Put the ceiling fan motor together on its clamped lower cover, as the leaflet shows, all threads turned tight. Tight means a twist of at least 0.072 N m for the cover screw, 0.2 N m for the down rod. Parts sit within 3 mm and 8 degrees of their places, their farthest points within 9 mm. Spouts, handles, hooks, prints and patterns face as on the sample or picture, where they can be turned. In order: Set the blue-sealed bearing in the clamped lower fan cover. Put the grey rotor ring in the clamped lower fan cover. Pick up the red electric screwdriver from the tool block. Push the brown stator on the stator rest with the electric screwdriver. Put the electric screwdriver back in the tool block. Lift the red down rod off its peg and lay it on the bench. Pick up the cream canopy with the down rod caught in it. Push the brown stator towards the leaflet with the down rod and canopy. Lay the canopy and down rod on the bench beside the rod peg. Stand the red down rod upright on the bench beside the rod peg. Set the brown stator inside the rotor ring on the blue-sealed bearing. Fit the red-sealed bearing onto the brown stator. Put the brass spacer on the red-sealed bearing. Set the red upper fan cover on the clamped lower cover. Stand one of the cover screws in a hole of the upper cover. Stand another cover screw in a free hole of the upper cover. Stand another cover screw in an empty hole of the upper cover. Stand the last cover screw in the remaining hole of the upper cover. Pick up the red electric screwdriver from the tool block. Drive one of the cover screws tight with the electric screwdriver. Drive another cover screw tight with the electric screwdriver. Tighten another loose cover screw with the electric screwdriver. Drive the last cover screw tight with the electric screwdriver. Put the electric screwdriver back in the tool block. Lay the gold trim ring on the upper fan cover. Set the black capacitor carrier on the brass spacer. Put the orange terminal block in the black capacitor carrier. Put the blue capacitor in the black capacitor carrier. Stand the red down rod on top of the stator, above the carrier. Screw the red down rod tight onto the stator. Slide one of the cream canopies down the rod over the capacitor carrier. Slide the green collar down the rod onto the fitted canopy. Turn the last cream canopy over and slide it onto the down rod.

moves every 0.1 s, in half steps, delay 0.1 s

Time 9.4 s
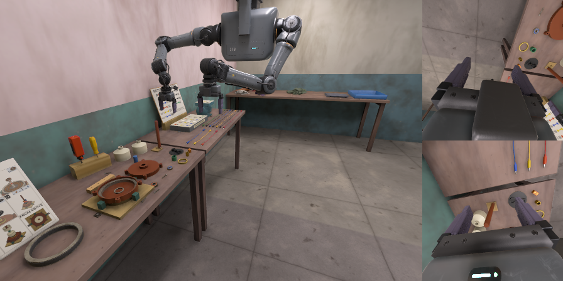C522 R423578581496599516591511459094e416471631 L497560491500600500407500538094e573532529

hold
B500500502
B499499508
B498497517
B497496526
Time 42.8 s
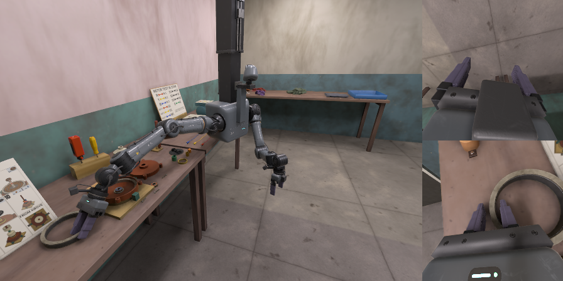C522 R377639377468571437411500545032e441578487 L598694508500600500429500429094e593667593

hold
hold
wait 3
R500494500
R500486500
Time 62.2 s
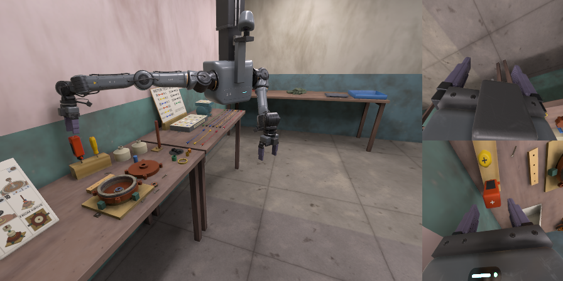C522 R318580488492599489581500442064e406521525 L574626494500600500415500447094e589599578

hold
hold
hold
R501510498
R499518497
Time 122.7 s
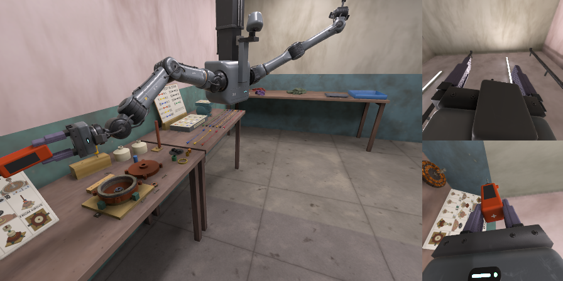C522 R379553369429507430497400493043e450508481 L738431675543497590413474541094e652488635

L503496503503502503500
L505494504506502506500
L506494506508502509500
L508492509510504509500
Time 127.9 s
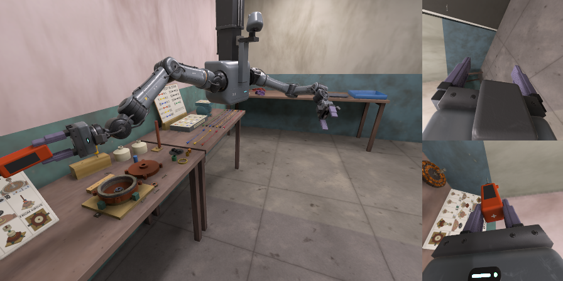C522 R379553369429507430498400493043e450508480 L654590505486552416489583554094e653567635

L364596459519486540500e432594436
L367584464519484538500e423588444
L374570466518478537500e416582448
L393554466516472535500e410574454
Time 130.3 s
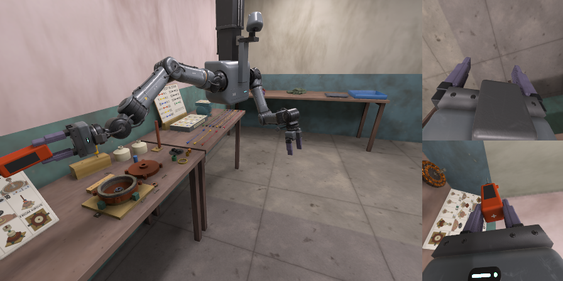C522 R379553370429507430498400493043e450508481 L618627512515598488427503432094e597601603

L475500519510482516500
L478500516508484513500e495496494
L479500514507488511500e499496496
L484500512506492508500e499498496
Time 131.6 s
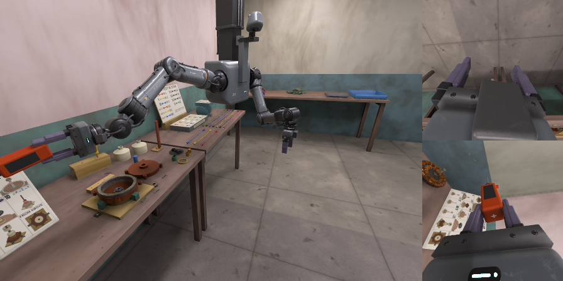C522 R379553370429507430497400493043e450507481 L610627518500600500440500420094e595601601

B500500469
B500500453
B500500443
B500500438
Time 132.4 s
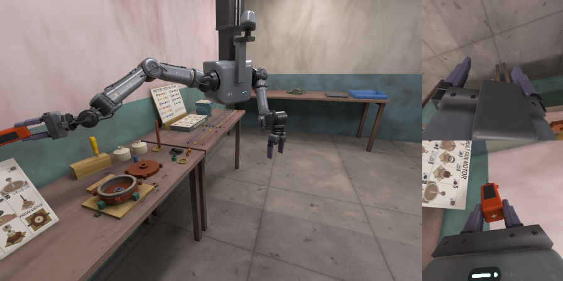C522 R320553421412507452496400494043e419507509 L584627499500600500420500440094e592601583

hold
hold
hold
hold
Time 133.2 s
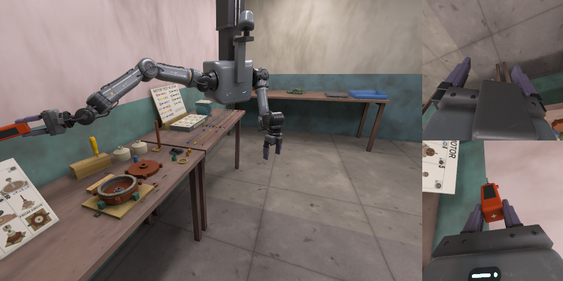C522 R316553426411507454486402514043e415508513 L582627498500600500419500442094e592601582

R498498499413506456500
R500498500413506458500
R500498500413506458500
R500498500413506456500
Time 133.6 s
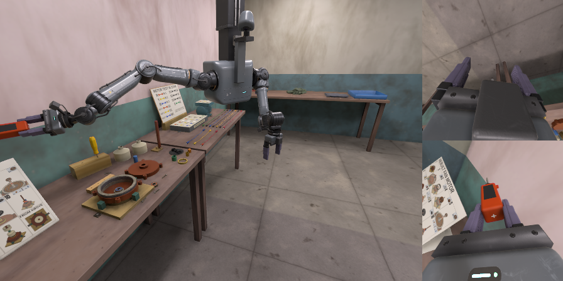C522 R316553426411506455460441570043e412511517 L581627498500600500419500442094e592601582

R500498500413506456500
R501500498413506456500
R501500498411506455500
R500498500411506457500
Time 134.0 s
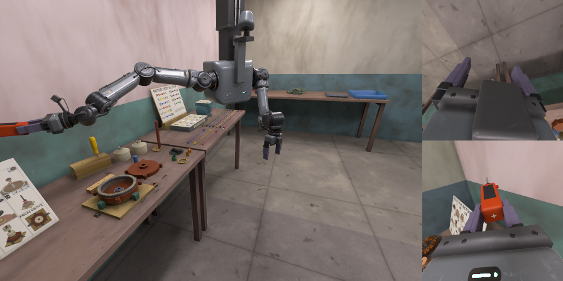C522 R316553426411507454455512589043e409514521 L581627498500600500419500442094e592601582

R498498499413506458500
R498498499413506456500
R500498500413506456500
R500498500413506456500
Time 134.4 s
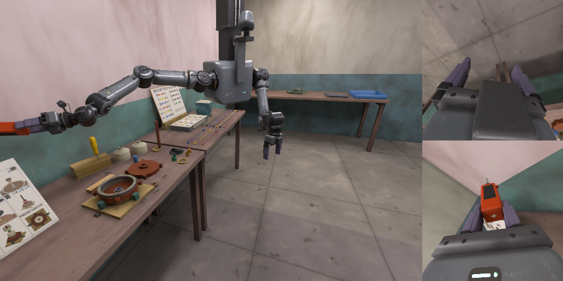C522 R316553426411507455475577559043e407517524 L581627498500600500419500442094e592601582

R500498500413506456500
R500498500413506456500
R500498500413506458500
R498498499411508457500
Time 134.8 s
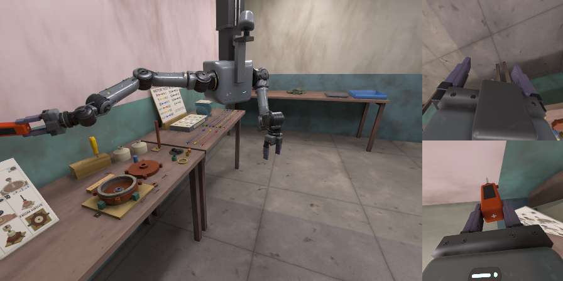C522 R316553426411507454509600498043e405521527 L581627498500600500419500442094e592601582

R500500500419506457500e493522515
R499502508450502465500
R497506522483500474500
R497508537498498474500
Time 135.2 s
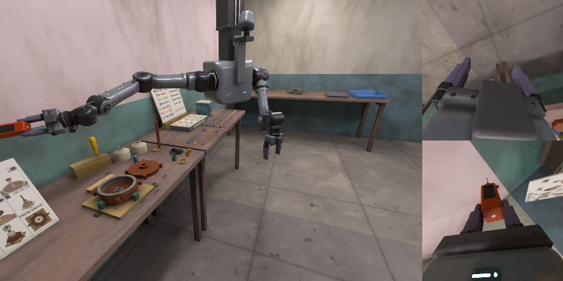C522 R316554427412511454535581453043e403523532 L582627498500600500419500442094e592601582

R497512547501498469500
R496512553503498465500
R498512554501498465500
R498512552501500465500
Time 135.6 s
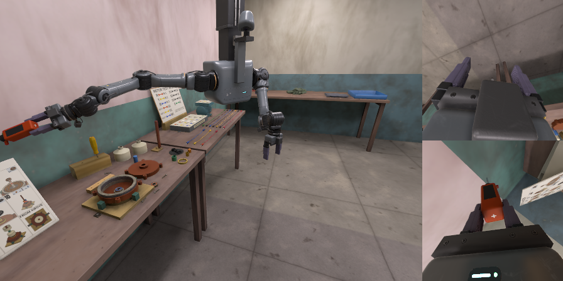C522 R316557438418534453555570455043e400522544 L581627498500600500419500442094e592601582

R498514552503502465500
R500514552505502466500
R499512554503502465500
R498510554503504465500
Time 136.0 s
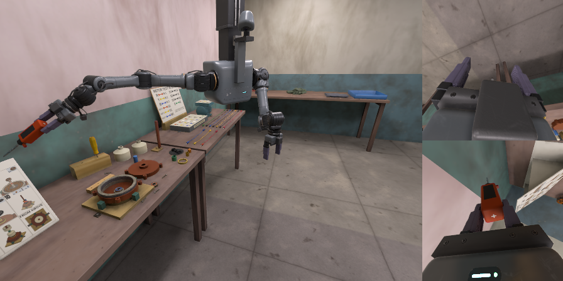C522 R316560450431556455572553455043e399523549 L582627498500600500419500442094e592601582

R498512554505504466500
R499512554506504466500
R499510554506506466500
R499510554506508466500
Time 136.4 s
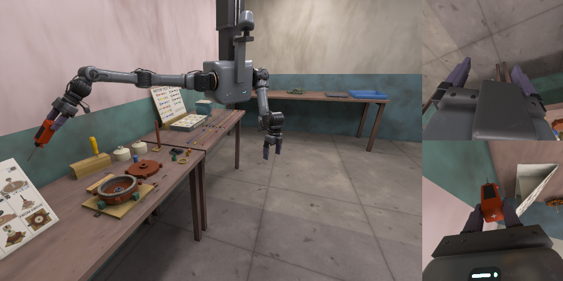C522 R316563462447574459582533454043e399520546 L581627498500600500419500442094e592601582

R500510552508508469500
R501506536505504477500
R502504521504502487500
R501506515503502490500
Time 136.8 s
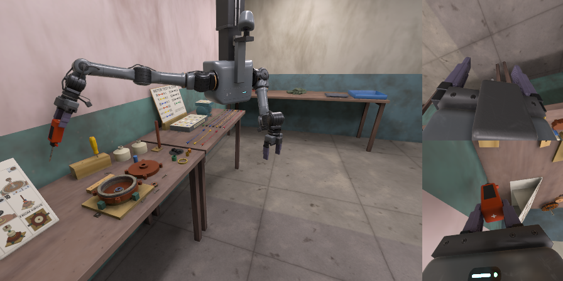C522 R316565472463586464586517452043e402515536 L581627498500600500419500442094e592601582

R500504515503504490500
R495500515502504492500
R495498515502504492500
R496500520504504489500
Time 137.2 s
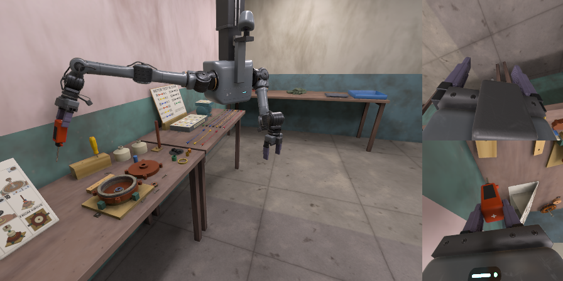C522 R317566475468589467586512450043e407513526 L582627497500600500419500442094e592601582

R499504529505504483500
R503506537507504477500
R502510540508506475500
R502516539509508471500
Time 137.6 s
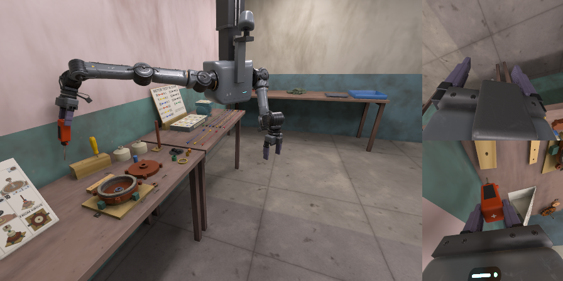C522 R317567482481594472585502447043e406514526 L582627498500600500419500442094e592601582

R503520530508508473500
R503520518507506483500
R501514504504502493500
R500506500
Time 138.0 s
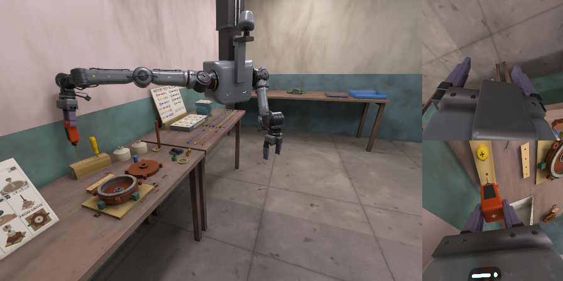C522 R318572488495598479582492443043e405519528 L581627498500600500419500442094e592601582

R498500499498500499500
R498498499
hold
hold
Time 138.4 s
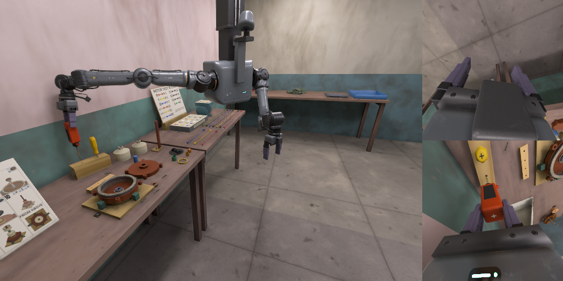C522 R318572488496598478582491443043e404519529 L581627498500600500419500442094e592601582

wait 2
R500500500
hold
Re499494502
hold
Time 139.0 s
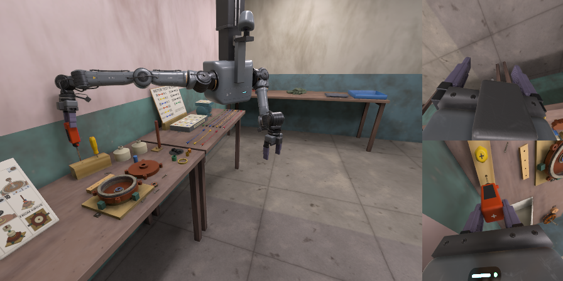C522 R318573488496598478582491443043e404518529 L582627498500600500419500442094e592601582

hold
hold
hold
hold
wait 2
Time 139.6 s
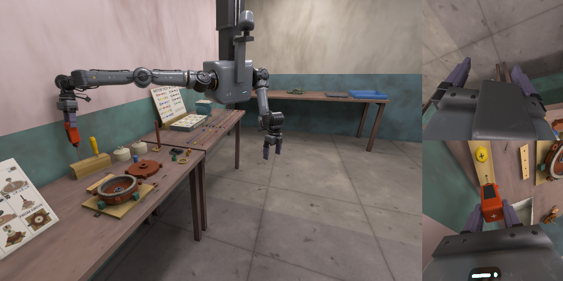C522 R318573488496598478582491443043e404518529 L581627498500600500419500442094e592601582

hold
R500504500501500498500
R502510501
R502518501
R500524500500502500500
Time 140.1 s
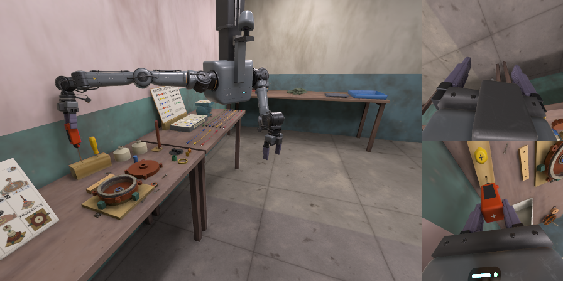C522 R318575488497598479582490443043e404519529 L581627498500600500419500442094e592601582

R500534500
R500546500
R502554501
R502554501500500500500
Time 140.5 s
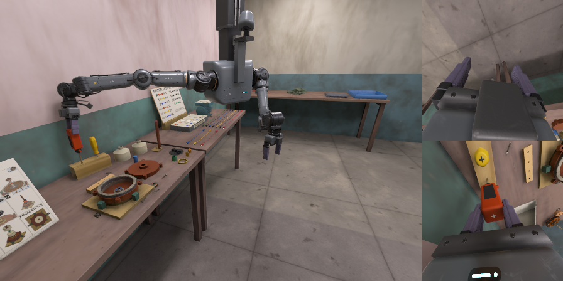C522 R318585488496598479581491443043e404521530 L581627498500600500419500442094e592601582

R502540501
R500522500
R500510500
R500506500
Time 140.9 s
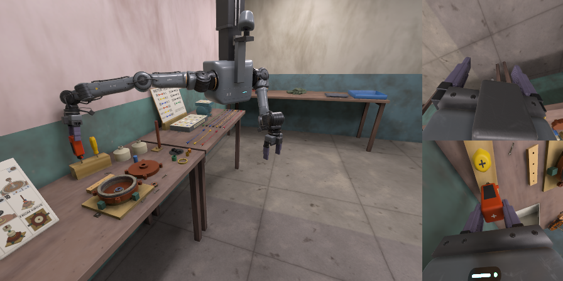C522 R318591488496598479581491443043e403524530 L581627498500600500419500442094e592601582

hold
R500500500
hold
hold
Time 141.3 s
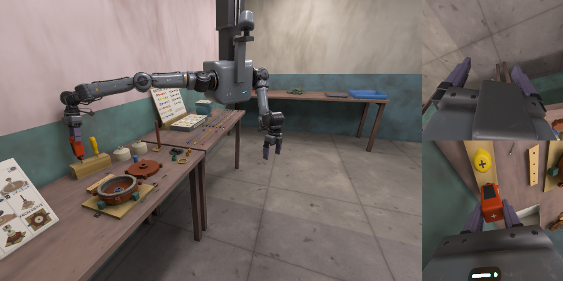C522 R318592488496598479581491443043e403524531 L581627498500600500419500442094e592601582

R500500500500500500517
hold
hold
hold
hold
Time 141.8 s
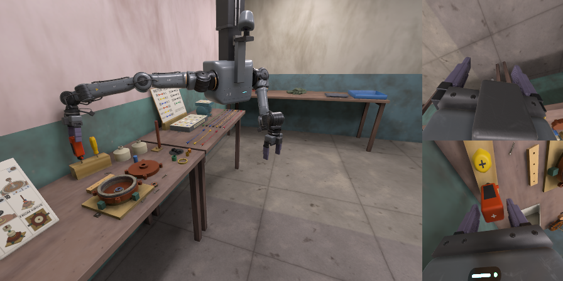C522 R318592488496598479581491443060e403524531 L581627498500600500419500442094e592601582

hold
R500486500
R500464500
R500446500
R500438500
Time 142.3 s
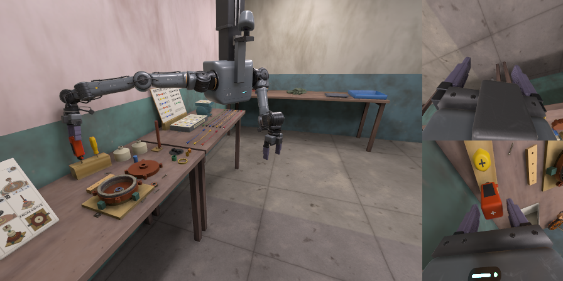C522 R318587488496598479581491443060e404521530 L581627498500600500419500442094e592601582

R511456512505498497500
R535488530516496497500
R554510542524492497500
R567520553529490495500
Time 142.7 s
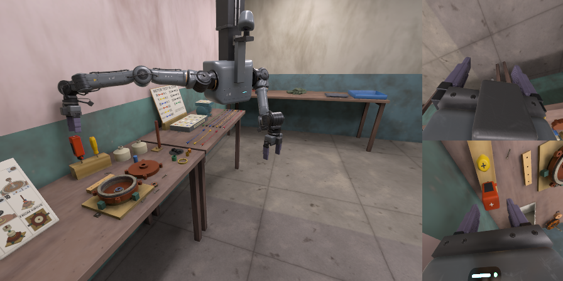C522 R323580492498599486582494444060e405509530 L581627498500600500419500442094e592601582

R573526561533488494492
R574528565536488493500
R576530566536488493500
R576530566537490491500e524462484
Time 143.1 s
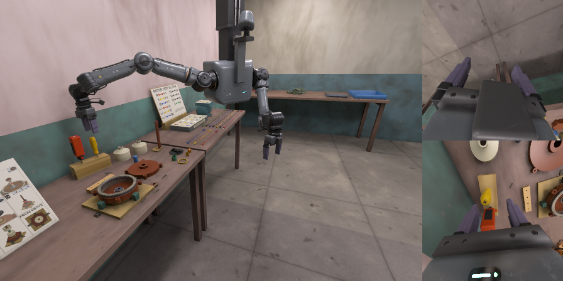C522 R338585505502599511587504451060e409496532 L581627498500600500419500442094e592601582

R574528565537490491500
R574528565537490491500
R574526564535490488500
R572524563535490488500
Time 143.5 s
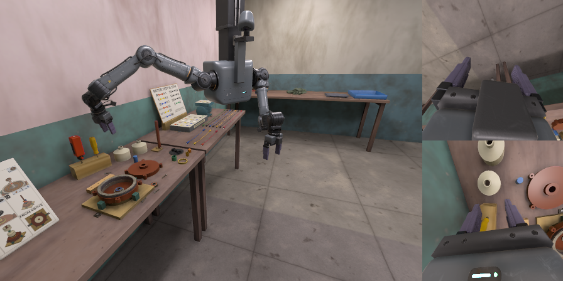C522 R355592519507592538591510460052e414491527 L581627498500600500419500442094e592601582

R572524563535490488500
R575524562534492486500
R573524561534492486500
R573524561534492486500
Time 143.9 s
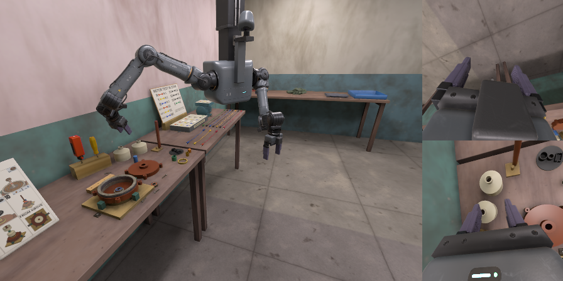C522 R371597533511578561595510470052e417493520 L581627498500600500419500442094e592601582

R574522559534492486500
R572522558534492486500
R572522558534494486500
R572520558535494484500
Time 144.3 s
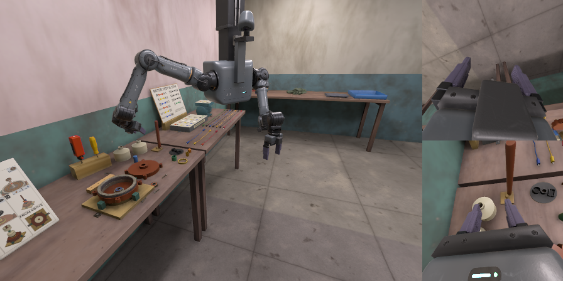C522 R387602546514559580597506478052e417500515 L581627498500600500419500442094e592601582

R568520555532494485500e500552473
R549524539523496488500e505548472
R525524521513500494500e502542480
R510516509507500498500e502526488
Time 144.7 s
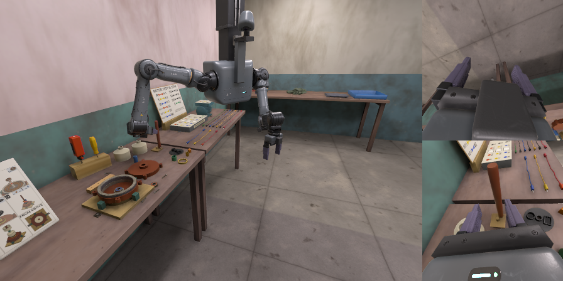C522 R400607556516540590598500482052e417511510 L582627498500600500419500442094e592601582

R503508503503500499500e502512492
R502504501
hold
hold
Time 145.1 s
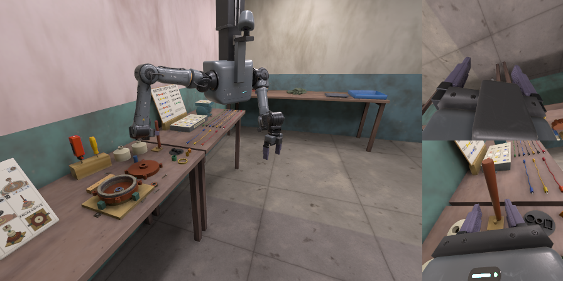C522 R401609557517538591598500482052e417512509 L581627498500600500419500442094e592601582

R500500500
R504496508
R508492515
R512492523
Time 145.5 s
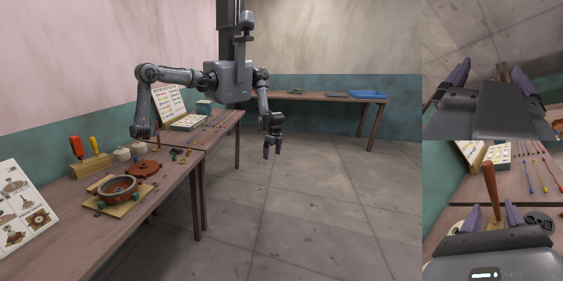C522 R402608559516538591598500482052e418510509 L581627498500600500419500442094e592601582

R514494530
R512498533
R508506534
R505508529502500501500
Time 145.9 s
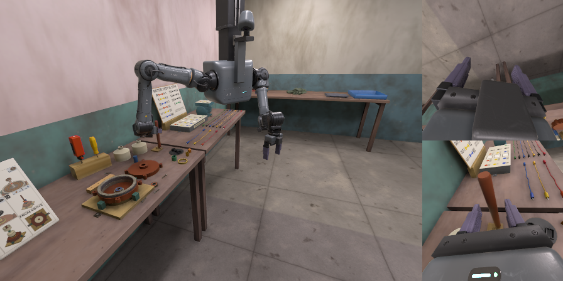C522 R404608566517538591598500482052e418508510 L581627498500600500419500442094e592601582

R504508520
R503504509
R501500503
hold
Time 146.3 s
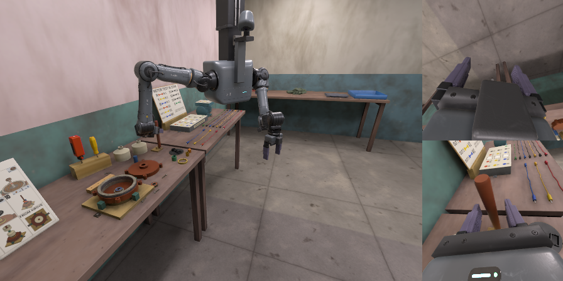C522 R405608569516537591598500482052e417509510 L581627498500600500419500442094e592601582

R500500500500500500460
R500500500500500500460
R500500500500500500460
R500500500500500500460
R500500500500500500466
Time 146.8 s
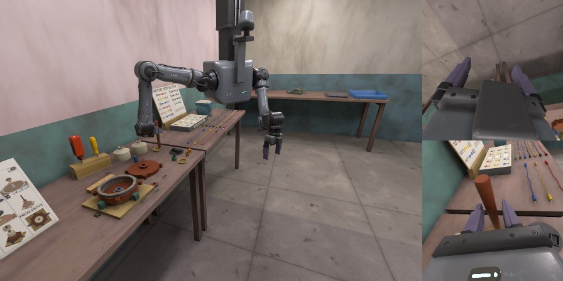C522 R405608569516537591598500482027e417509510 L581627498500600500419500442094e592601582

hold
hold
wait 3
R500482500
R500462500500498500500
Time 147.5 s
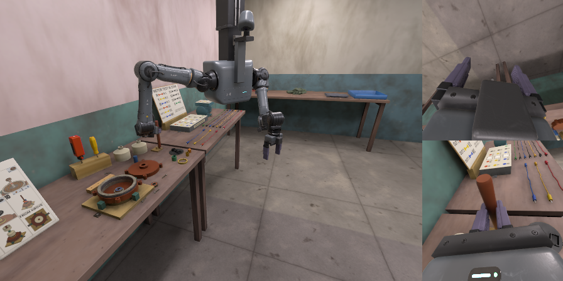C522 R405608569516537591598500482020e418507510 L581627498500600500419500442094e592601582

R496446501498492499500
R488438498498484499500
R464444493498474499500
R440454485500468500500
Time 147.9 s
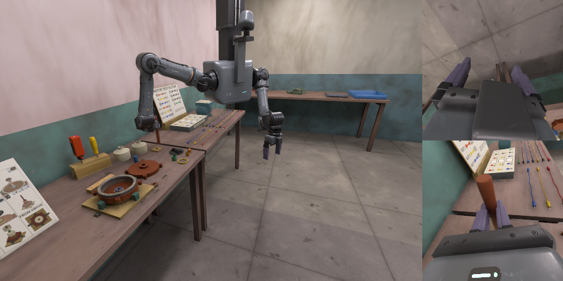C522 R403596568508539592600500491020e423495510 L581627498500600500419500442094e592601582

R424462482500466500500
R420466481500466500500
R418468480500464500500
R421472479502464501500
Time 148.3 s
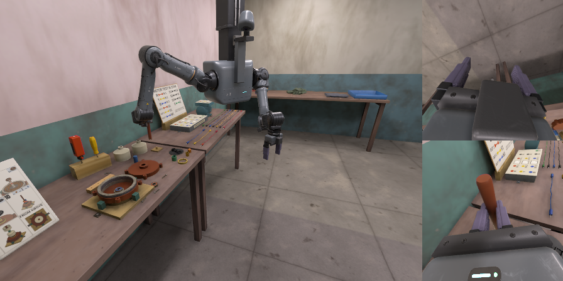C522 R386588564484539591599500517020e428491507 L581627498500600500419500442094e592601582

R424480480501466503500
R432490483501468503500
R459502489502478501500
R487510496502490501500
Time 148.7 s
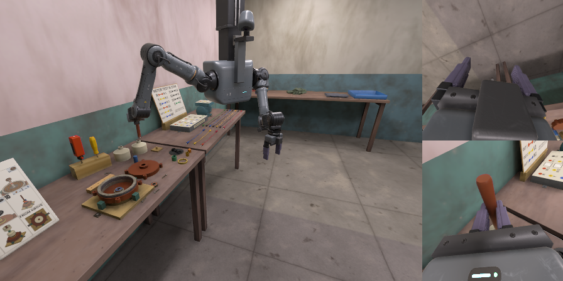C522 R371585561462538585591500541020e429491506 L581627498500600500419500442094e592601582

R500510500500496500500
R502506501
hold
hold
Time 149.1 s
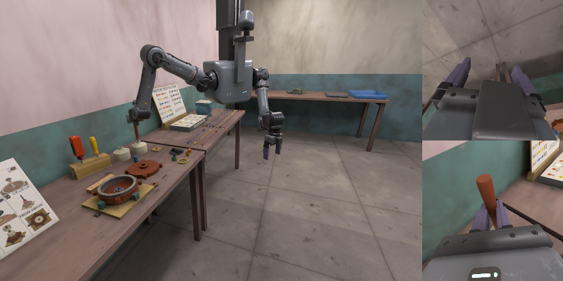C522 R370586560460538584590500543020e429492505 L581627498500600500419500442094e592601582

hold
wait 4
R496504507493500496500
R491508516485500493500
R486510523478500489500
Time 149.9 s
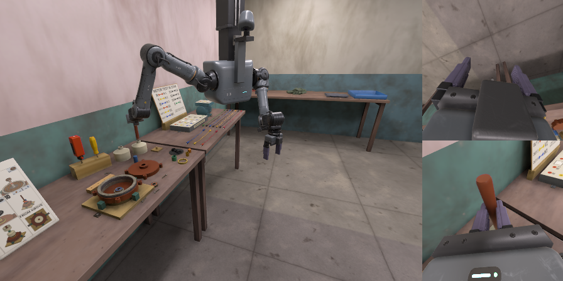C522 R369587562461543581590500543020e429490507 L582627497500600500419500442094e592601582

R485512527471498486500
R486514529469500486500
R486514529469500486500
R488510524475500488500e498472533
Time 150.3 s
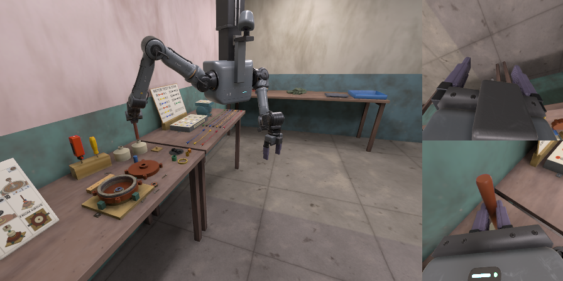C522 R366591568467564569590500543020e428481516 L581627498500600500419500442094e592601582

R491508516482500490500e500482521
R496508507491500495500
R497510501496500499500
R499506504
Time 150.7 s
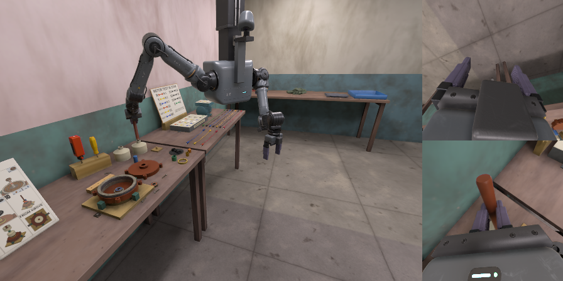C522 R365593571470572563590500543020e427479519 L581627498500600500419500442094e592601582

R496502507
R495500509
R496498507502500501500
R501496498507500504500
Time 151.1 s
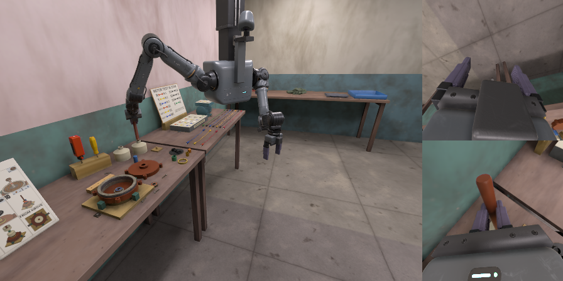C522 R364593572470571563590500544020e427480519 L581627498500600500419500442094e592601582

R506496487515500507500
R510496480520500510500
R511494478522500511500
R511492478522500511500
